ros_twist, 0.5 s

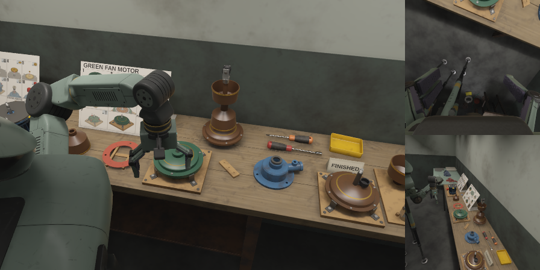R 364 -276 324, 0 0 -100, 0 -100 0, 120. Base. Camera -217 -307 934, 75 -10 -65, -12 -99 1

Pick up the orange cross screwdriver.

twist: {linear: {x: 0.000, y: 0.000, z: 0.000}, angular: {x: 0.00, y: 0.00, z: 0.00}}
gripper: {position: 0.120}
cmd_vel: {linear: {x: 0.039, y: -0.167}, angular: {z: -0.124}}
